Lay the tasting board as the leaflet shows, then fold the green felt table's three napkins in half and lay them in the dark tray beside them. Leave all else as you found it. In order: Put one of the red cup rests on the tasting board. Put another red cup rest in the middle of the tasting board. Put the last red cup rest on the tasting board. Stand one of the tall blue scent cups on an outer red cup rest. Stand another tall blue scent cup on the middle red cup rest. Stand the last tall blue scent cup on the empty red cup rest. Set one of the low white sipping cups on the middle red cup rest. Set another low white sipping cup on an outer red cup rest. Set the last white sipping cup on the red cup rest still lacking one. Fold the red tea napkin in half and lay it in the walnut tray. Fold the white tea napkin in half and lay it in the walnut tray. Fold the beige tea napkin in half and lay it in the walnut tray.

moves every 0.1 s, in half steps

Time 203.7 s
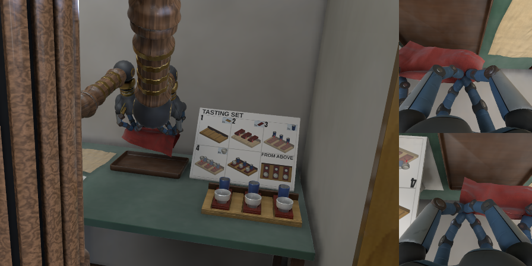C517 R479617638508590543439470573006t500485674i510496672m500511673r490501672e472563502 L437617645508589544421533448013t500516676i519499674m501483672r500498677e399573516

R509500544506500501500 L508498545504500499500
R509500544504500499500 L509498544506500501500
R508498545506500498500 L508498545507500499500
R508500545 L508500545
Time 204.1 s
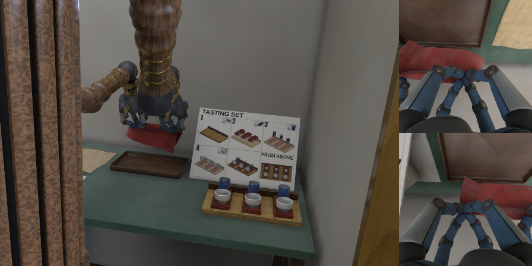C517 R481618649509588546438468572006t500485674i510496672m500511673r490501672e472556510 L439617656508588547421535449013t500516676i519499674m501483672r500498677e402568523

R509504544506500501500 L507502543506498498500
R510508541506500501500r525499482 L508508542
R507518538504498499500 L509518537504500499500
R505528529i476504482 L505528529
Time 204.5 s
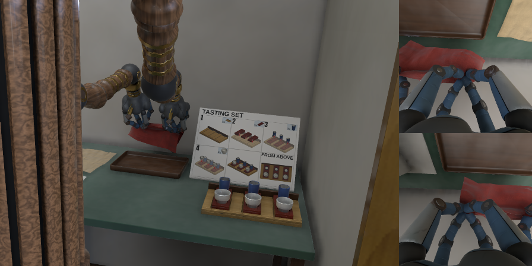C517 R483621659508587549438467571006t500485674i510496672m500511673r490501672e474547519 L441621666509587549422536449013t500516676i519499674m501483672r500498677e405564530

R505536516503500500500 L503538516503500500500
R504538505 L502536506
R500532497 L500532500
R499524496 L500524500
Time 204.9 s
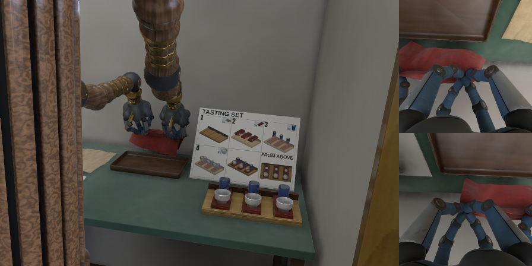C517 R483630661508587549438466571006t500485674i510496672m500511673r490501672e476541524 L441629668509587549422537449013t500516676i519499674m501483672r500498677e404562533

R499514496 L500516497
R501506494 L500506497
hold
hold
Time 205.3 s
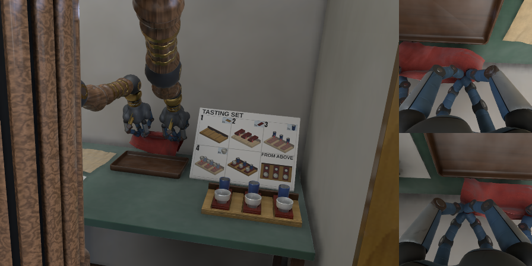C517 R483631661508587549438466571006t500485674i510496672m500511673r490501672e476538526 L441631668509586550422537449013t500516676i519499674m501483672r500498677e404562533

hold
hold
L500498497
R501494492
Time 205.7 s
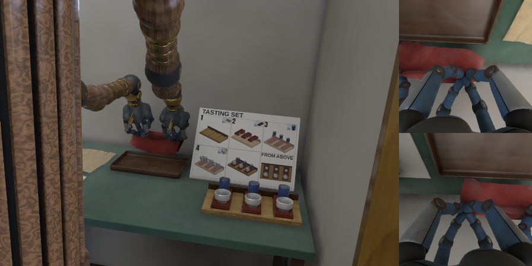C517 R483631661508587549438466571006t500485674i510496672m500511673r490501672e476538526 L441631668509586550422537449013t500516676i519499674m501483672r500498677e404562533

R502492490
hold
hold
hold
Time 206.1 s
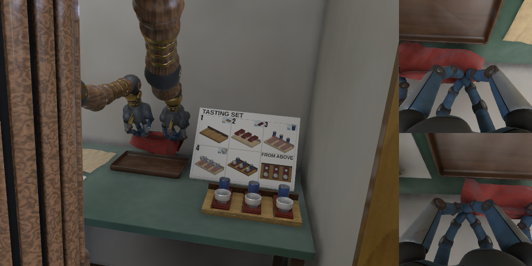C517 R483631661508587549438466571006t500485674i510496672m500511673r490501672e476540525 L441631668509586550422537450013t500516676i519499674m501483672r500498677e404562533

hold
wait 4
R500498490 L499500493
R499500486 L498502488
R499502480499500498500 L497504484
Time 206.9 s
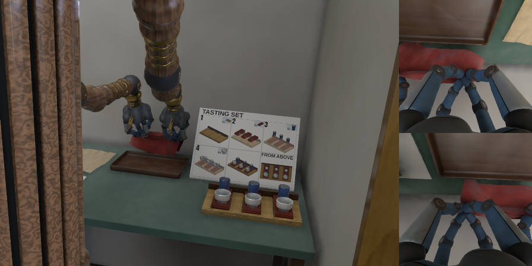C517 R483632660508587549438466571006t500485674i510496672m500511673r490501672e476541523 L441631667509586550422537449013t500516676i519499674m501483672r500498677e404563532

R498502478 L497506480498500501500
R496508473 L496508475e504502492
R496510470498500501500 L496508473e503506488
R498510468 L495512471497500500500
